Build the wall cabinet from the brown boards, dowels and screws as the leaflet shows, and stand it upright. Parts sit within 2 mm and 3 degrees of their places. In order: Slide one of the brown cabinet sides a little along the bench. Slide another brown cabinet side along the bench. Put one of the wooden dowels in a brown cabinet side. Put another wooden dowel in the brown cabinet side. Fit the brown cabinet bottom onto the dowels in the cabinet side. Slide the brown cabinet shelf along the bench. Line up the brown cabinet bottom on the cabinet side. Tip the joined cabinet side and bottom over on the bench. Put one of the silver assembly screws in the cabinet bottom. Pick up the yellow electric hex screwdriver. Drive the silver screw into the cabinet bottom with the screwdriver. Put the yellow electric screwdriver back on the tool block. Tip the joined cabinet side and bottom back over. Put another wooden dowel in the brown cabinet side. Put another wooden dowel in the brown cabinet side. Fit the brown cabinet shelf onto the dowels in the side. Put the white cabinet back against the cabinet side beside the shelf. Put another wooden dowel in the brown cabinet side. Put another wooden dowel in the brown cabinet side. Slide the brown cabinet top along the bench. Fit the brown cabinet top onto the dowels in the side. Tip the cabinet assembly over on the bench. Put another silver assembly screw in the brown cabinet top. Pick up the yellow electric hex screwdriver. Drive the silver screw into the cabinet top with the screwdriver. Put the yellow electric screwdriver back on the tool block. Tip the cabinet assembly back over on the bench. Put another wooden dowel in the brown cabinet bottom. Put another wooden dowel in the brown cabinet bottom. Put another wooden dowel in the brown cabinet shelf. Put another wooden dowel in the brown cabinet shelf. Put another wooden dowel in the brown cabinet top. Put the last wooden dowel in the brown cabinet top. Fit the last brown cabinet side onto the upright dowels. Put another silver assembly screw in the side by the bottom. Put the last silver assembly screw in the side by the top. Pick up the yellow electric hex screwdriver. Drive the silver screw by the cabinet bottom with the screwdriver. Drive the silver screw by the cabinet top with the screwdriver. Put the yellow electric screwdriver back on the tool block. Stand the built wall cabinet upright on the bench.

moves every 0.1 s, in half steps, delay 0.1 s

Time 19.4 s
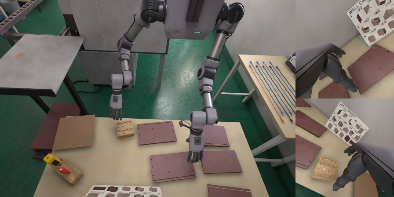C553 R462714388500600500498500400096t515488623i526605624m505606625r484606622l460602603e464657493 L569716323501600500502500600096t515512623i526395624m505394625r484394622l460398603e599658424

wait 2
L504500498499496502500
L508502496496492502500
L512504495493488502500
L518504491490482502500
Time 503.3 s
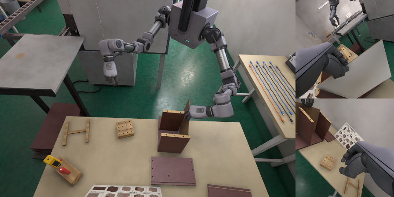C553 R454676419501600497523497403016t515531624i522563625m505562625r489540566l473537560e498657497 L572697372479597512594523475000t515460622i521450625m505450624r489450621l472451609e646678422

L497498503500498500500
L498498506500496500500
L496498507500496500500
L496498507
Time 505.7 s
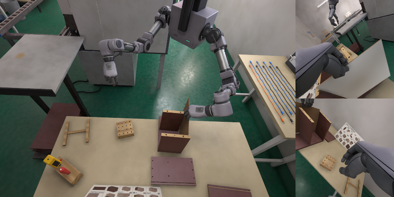C553 R454676419501600497523497403016t515531624i522563625m505562625r489540566l473537560e498657497 L572697372481598512594521475000t515460622i521450625m505450624r489451621l472451609e646678422

hold
L501498496500502503500
L500500494
L500498494
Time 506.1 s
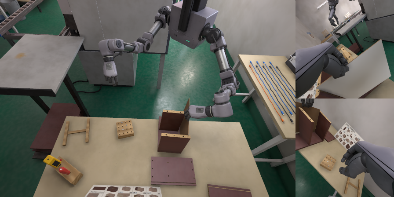C553 R454676419501600497523497403016t515531624i522563625m505562625r489540566l473537560e498657497 L572697372480597512594522473000t516460622i521450625m505450624r489451621l472451609e645678422

L500498494
hold
L501498493
hold
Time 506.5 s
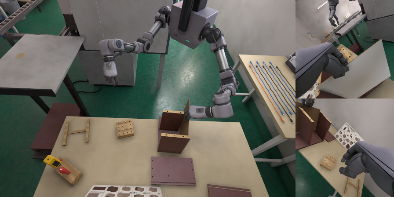C553 R454676419501600497523497403016t515531624i522563625m505562625r489540566l473537560e498657497 L572697371480597512594522473000t516460622i521450625m505450624r489451621l472451609e644678421

L501498496
L503498497t508456470i497536474r500505497
L504498498
hold
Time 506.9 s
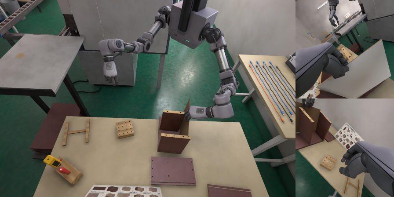C553 R454676419501600497523497403016t515531624i522563625m505562625r489540566l473537560e498657497 L572697371480597512594522473000t515460622i521450625m505450624r489450621l472451609e644678421

L504498498
hold
L503500500
L503500500
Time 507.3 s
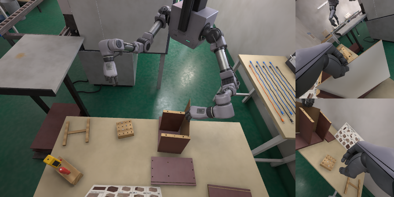C553 R454676419501600497523497403016t515531624i522563625m505562625r489540566l473537560e498657497 L573697371480597512594522473000t515460622i521450625m505450624r489451620l472451609e645678421

hold
L503498500
hold
L498498499
